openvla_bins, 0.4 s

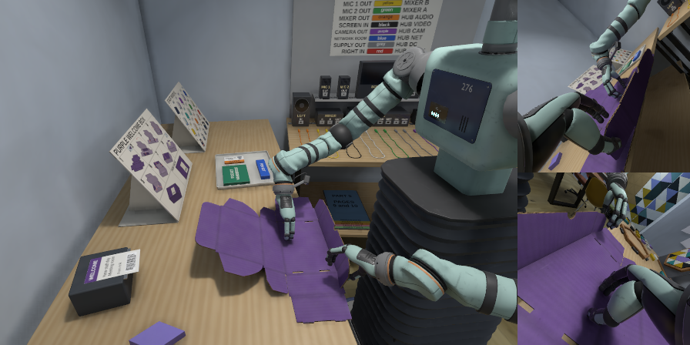R 89 179 866, 2 88 48, 1 48 -88, 33, tips 13 18 104, 17 63 105, 4 63 105. L 199 232 694, -33 64 70, 68 68 -29, 37, tips 13 -14 105, 18 -64 105, 4 -64 105. Base. Camera 590, -2 -88 -48

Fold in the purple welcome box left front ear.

128 128 128 128 128 128 112 128 128 128 128 128 128 128 128 128 102 121 144 98 194 136 116 128 128 128 128 128 128 128 128 128 128 128 128
